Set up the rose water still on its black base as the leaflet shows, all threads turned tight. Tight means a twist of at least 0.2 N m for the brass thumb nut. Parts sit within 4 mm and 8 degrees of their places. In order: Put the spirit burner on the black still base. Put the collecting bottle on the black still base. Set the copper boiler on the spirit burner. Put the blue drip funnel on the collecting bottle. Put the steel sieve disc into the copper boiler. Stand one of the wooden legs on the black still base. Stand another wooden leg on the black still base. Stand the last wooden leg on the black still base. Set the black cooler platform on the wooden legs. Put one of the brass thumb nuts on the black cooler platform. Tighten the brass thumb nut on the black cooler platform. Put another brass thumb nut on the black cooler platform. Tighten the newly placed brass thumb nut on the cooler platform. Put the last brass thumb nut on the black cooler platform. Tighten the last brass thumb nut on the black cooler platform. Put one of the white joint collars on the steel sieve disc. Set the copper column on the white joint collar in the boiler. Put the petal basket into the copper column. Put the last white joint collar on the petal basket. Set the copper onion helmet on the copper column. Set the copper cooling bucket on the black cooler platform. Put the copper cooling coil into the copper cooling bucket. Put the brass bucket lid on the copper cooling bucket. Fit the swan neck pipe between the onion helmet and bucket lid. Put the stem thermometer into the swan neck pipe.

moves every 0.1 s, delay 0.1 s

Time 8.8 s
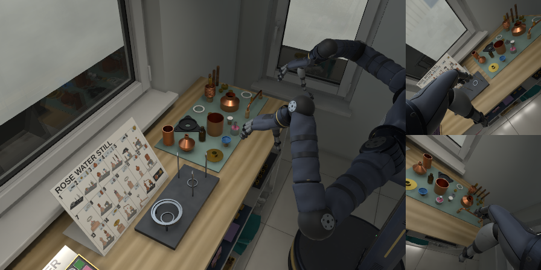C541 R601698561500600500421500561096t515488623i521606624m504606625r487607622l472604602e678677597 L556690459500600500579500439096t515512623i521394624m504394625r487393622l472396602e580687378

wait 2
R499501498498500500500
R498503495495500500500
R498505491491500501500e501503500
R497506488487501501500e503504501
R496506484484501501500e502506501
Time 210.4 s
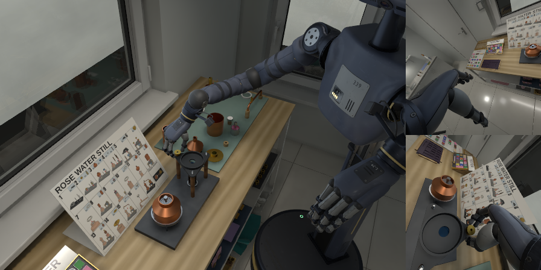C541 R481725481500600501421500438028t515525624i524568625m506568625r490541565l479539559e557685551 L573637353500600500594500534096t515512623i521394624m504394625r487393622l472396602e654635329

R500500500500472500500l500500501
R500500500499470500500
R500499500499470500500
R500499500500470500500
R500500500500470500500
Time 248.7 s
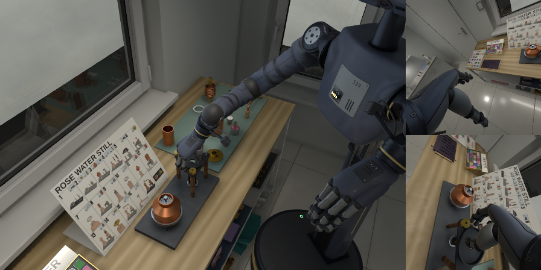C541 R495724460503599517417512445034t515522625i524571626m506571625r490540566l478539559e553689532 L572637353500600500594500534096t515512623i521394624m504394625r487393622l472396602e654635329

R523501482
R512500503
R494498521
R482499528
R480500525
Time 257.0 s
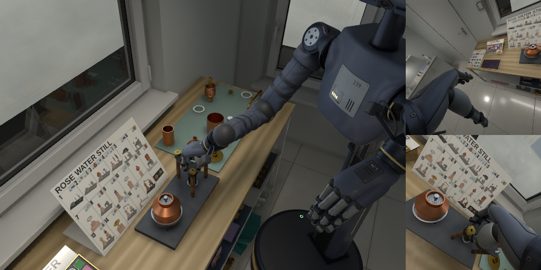C541 R496725457499600500408500538012t506532623i526559625m506560624r490543556l478542551e565699512 L573637353500600500594500534096t515512623i521394624m504394625r487393622l472396602e654634329

hold
Rt522535483i495482492
hold
Rt523536483
R499499500
Ri494481491
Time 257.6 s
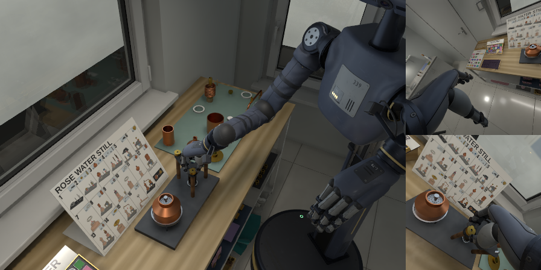C541 R496724457500600500408500538013t508532624i526558625m506560624r490543556l478542551e565699512 L573637353500600500594500534096t515512623i521394624m504394625r487393622l472396602e654634329

hold
Rt516528489i494485493m499488495
Rt507510498i497496499m499496499
Rt500499500i500501500m500501500
Rt500498500i501502500m500503500
Rt501498500i500504500m500504500
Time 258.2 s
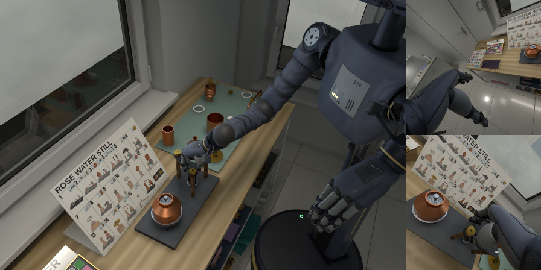C541 R496724457500600500408500539016t506529624i527559625m506560624r490543556l478542551e565699512 L573637353500600500594500534096t515512623i521394624m504394625r487393622l472396602e654634329

Rt502497500i500505500m500505500
Rt506495500i499507500m500509501r500500503l501498502
R500500501t508496500i498506500m500509501r500499503l500499503
Rt506499500m500508501r500498507l500498506
Rt503501500i498501500r500499503l500500504
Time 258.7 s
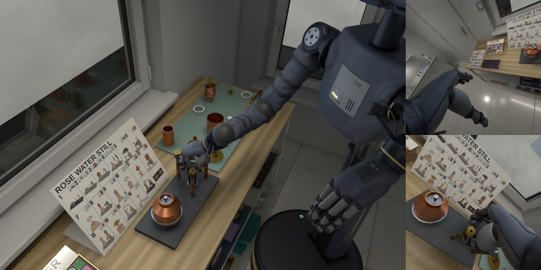C541 R496724457500600500408500539031t514524624i525568625m507571625r490541560l478540555e564699511 L573637353500600500594500534096t515512623i521394624m504394625r487393622l472396602e654634329

Rr500500502l500500502
Rr500500502l501500502
R500499501t500501500
R500492501m499501501r500500502
R500484502m499500500r500500502l500500501
R501480509m500497500
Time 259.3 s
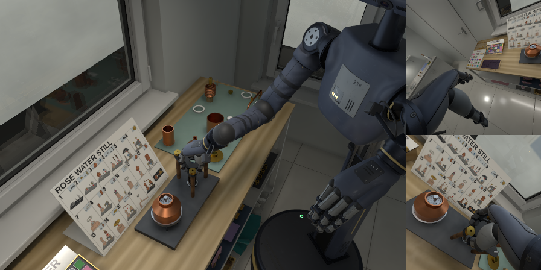C541 R496722458500600500408500539030t515525624i524568625m506573626r490541564l479540558e564698511 L573637352500600500594500534096t515512623i521394624m504394625r487393622l472396602e654634329

R503481520m500495499l500499501e495498515
R504486534m500496500r500499501
R504492545
R505496551
R506499552
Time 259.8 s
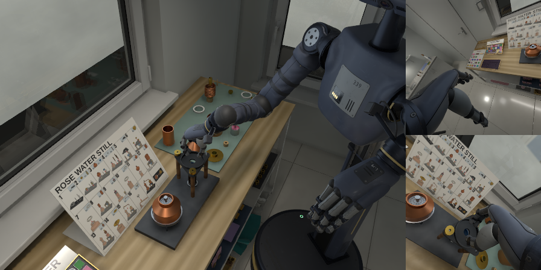C541 R498714474500600499408500539028t515526624i524568625m506568625r490540566l478539560e566699527 L573637353500600500594500534096t515512623i521394624m504394625r487393622l472396602e654635329

R506501552
R506502552501499500500e518495546
R506502552e520492547
R508503552e524491544
R509505552e527489542
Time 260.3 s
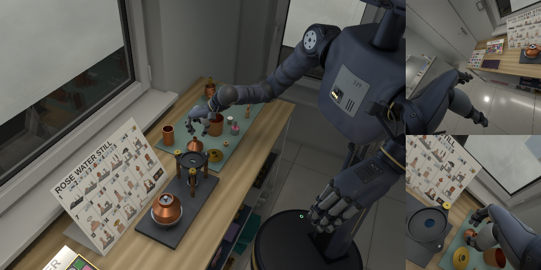C541 R502715503500600500408500538028t515526624i524568625m506568625r490540566l478539560e577696552 L573637353500600501594500534096t515512623i521394624m504394625r487393622l472396602e654634329

R510505551500499500500
R511505551
R512506550
R513507550
R514507550500499500500
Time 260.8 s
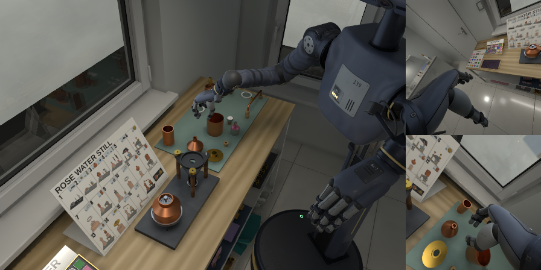C541 R508718532500600500407500537028t515526624i524568625m506568625r490540566l478539560e596687572 L573637353500600501594500534096t515512623i521394624m504394625r487393622l472396602e654634329

R515507550
R516508549501499500500
R517509549
R517510549
R517511548500499500500
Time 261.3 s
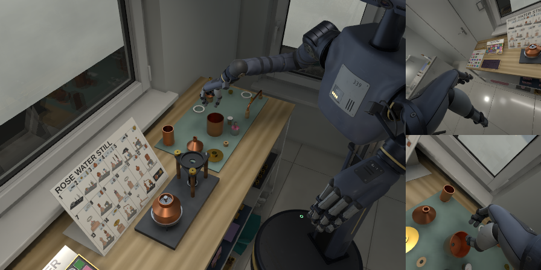C541 R517722559500600500407500536028t515526624i524568625m506568625r490540566l478539560e617677581 L573637353500600500594500534096t515512623i521394624m504394625r487393622l472396602e654634329

R517512548
R517512549
R517512548501499500500
R517513548e516489502
R517514548e514497497
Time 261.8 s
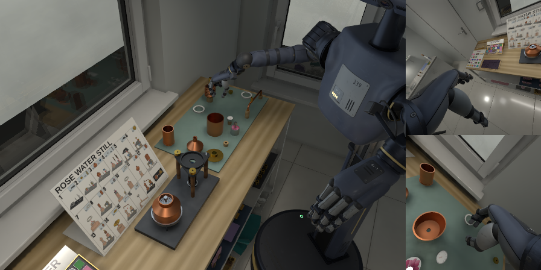C541 R526729586500600500406500534028t515526624i524568625m506568625r490540566l478539560e630669583 L573637353500600500594500534096t515512623i521394624m504394625r487393622l472396602e654634329

R517514547500500500500e511505493
R517515547500499500500e506508492
R517516547e502506495
R517517546e498498502
R517518546501499500500e494494506
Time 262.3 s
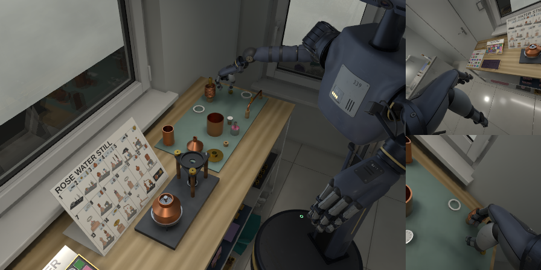C541 R536737612500600499406500533028t515526624i524568625m506568625r490540566l478539560e632671581 L573637353500600500594500534096t515512623i521394624m504394625r487393622l472396602e654634329

R517517546e490496507
R515518543
R514518538
R509516527
R506514515
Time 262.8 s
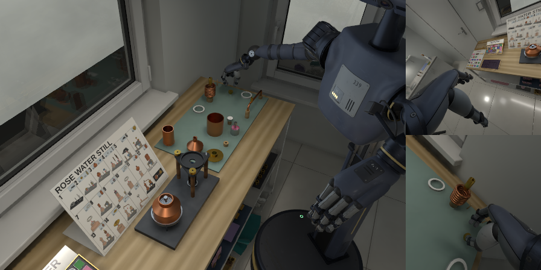C541 R543746633500600500405500532028t515526624i524568625m506568625r490540566l478539560e627671583 L573637353500600500594500534096t515512623i521394624m504394625r487393622l472396602e654635329

R503508506
R501502502
hold
hold
hold
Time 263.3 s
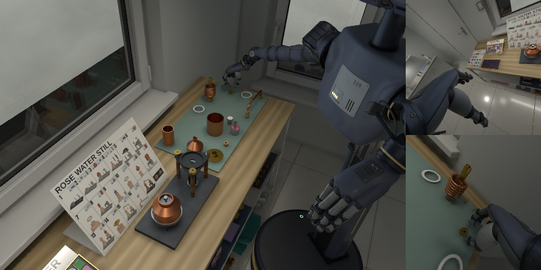C541 R545750638500600500405500532028t515526624i524568625m506568625r490540566l478539560e623673583 L573637353500600500594500534096t515512623i521394624m504394625r487393622l472396602e654635329

hold
hold
R500500499
hold
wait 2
R499507500t500496501i500504500m500504500
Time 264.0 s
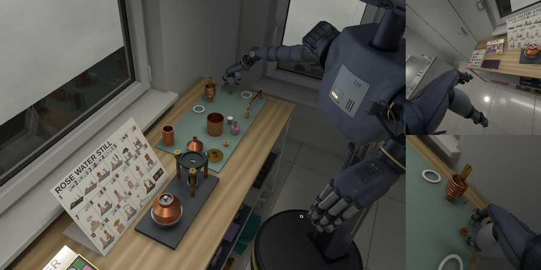C541 R545750637500600500405500532028t515526624i524568625m506568625r490540566l478539560e623673583 L573637353500600500594500534096t515512623i521394624m504394625r487393622l472396602e654635329

R498514500500499500500
R498518500
R498519500
R499516500
R500511500
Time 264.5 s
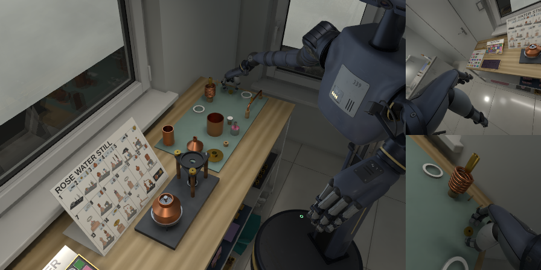C541 R544759637500600500405500531035t514522625i524572625m506572625r490540566l478539560e617678580 L573637353500600500594500534096t515512623i521394624m504394625r487393622l472396602e654635329

hold
R500501500
R500500500
hold
Rt501507500i500496500m500496500
Rm500495500
Rt500507500i500496500m500495500
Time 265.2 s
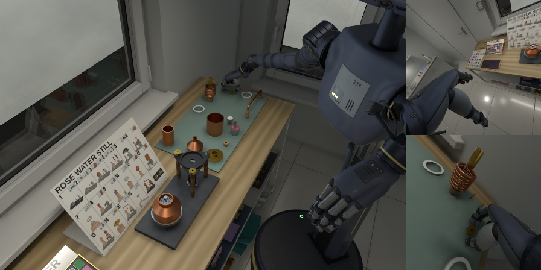C541 R544761637500600500405500531030t515525625i524570625m506570625r490540566l478539560e617679580 L573637353500600500594500534096t515512623i521394624m504394625r487393622l472396602e654635329

Rt500506500i500496500m500495500
Rt500505500i500496500m500495500
Ri500495500m500495500
Rt500503499i499499500m500499500
Rt501508497i499498499m500498498r500500499l501500499
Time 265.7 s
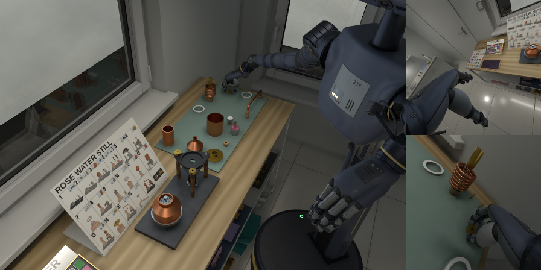C541 R544760637500600500405500531019t515530625i524565626m506564626r490540566l478539560e617679580 L573637353500600500594500534096t515512623i521394624m504394625r487393622l472396602e654635329

Rt501513496i499496498m500496497r500500497l501500497
Rt501513496i499494498m500494497
R500498499m500494498r500500497l501500497
R499490499500499500500r500500497l501501497
R499481497500496500500r500500497
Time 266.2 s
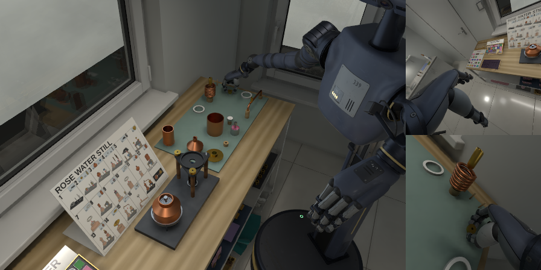C541 R544760637500600500405500531018t515532624i524566625m506564625r490540562l479539556e618678580 L573637353500600500594500534096t515512623i521394624m504394625r487393622l472396602e654635329

R495471487500491500500
R491465476500487500500r500501497l500500498
R488468468499484500500
R486474463499482500500
R485479462500481500500r500501498l500501499
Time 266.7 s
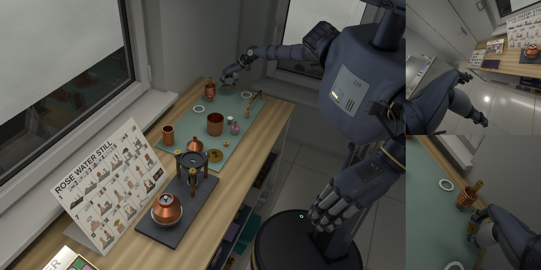C541 R540744626500600500400500509018t515532624i524566625m506564625r490540558l479540553e626671583 L573637353500600500594500534096t515512623i521394624m504394625r487393622l472396602e654635329

R486483464500481500500e500491506
R486486465499482500500
R487488466499482500500t500511497r499501499l500501499
R487489468499481500500
R487490469499481500500
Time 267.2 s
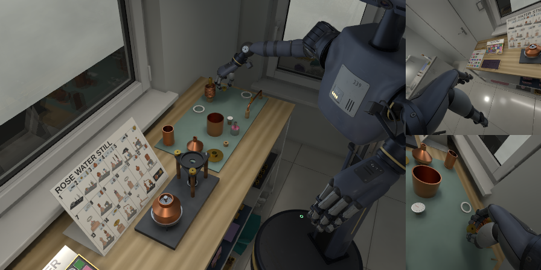C541 R532736606500600500403500474018t515532624i524566625m506564625r490542556l478541551e624667586 L573637353500600500594500534096t515512623i521394624m504394625r487393622l472396602e654634329

R488491469499482500500
R488492470500482500500
R488492471500482500500
R488493472499481500500
R488494472499481500500
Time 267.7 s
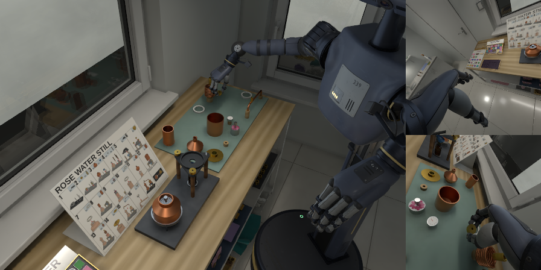C541 R525731590500600500419500442018t515532624i524566625m506564625r490542556l478541551e617667588 L573637353500600500594500534096t515512623i521394624m504394625r487393622l472396602e654634329

R488495472500482500500
R489496472500482500500e479494505
R489496472500482500500
R489496473500482500500
R489497473499482500500
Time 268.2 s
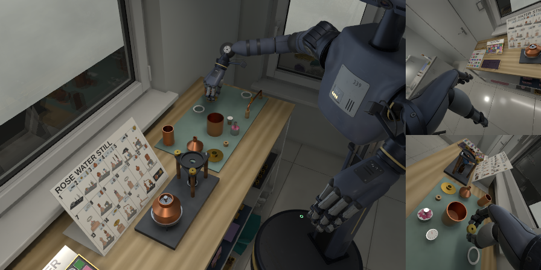C541 R519729574500600500444500417018t515532624i524566625m506564625r490542556l478541551e605664590 L573637353500600500594500534096t515512623i521394624m504394625r487393622l472396602e654634329

R488498473499482500500
R488499473500482500500
R489499473500481500500
R489498472499481500500
R490498472499482500500
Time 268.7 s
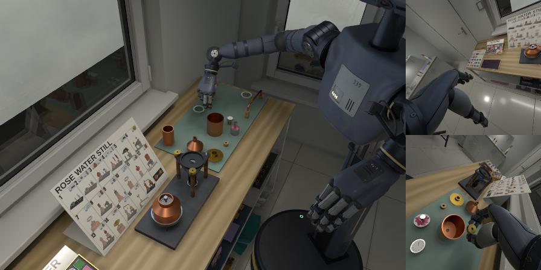C541 R512728559500600500477500403018t515532624i524566625m506564625r490542556l478541551e589663589 L573637353500600500594500534096t515512623i521394624m504394625r487393622l472396602e654634329

R491498472500482500500
R492497471500482500500
R492496471500482501500
R493496470499482500500
R494496469500482500500
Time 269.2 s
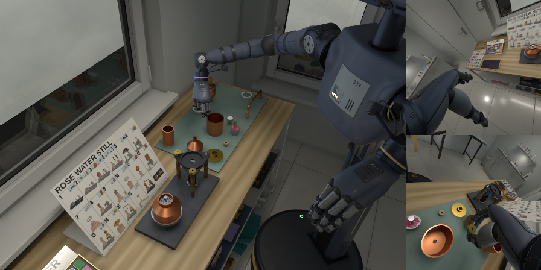C541 R507726543500600500512500401018t515532624i524566625m506564625r490542556l478541551e575667582 L573637353500600500594500534096t515512623i521394624m504394625r487393622l472396602e654634329

R496496469500482500500
R497495468499482500500
R498494467499482500500
R499493467500482500500
R500492466500482500500
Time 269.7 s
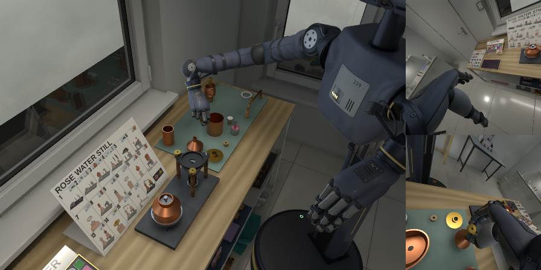C541 R505724525500600500546500411018t515532624i524566625m506564625r490542556l478541551e562672571 L573637353500600500594500534096t515512623i521394624m504394625r487393622l472396602e654634329

R501492465500482500500
R502491463500481500500
R504491461500481500500
R505490459500482500500e477495477
R505490457500482500500e474487479
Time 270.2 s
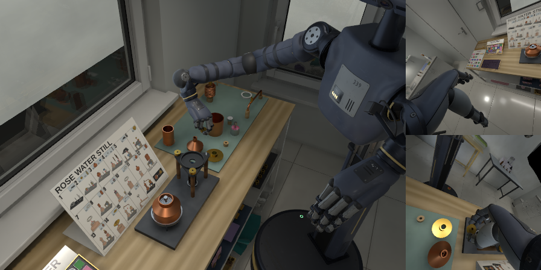C541 R506719505500600500574500433018t515532624i524566625m506564625r490542556l478541551e550674557 L573637353500600500594500534096t515512623i521394624m504394625r487393622l472396602e654634329

R505491455499483500500e474488475
R505493456499485500500e478492471
R504498466500489500500t502511497r500501500e485497474
R503502478500493500500
R502502490
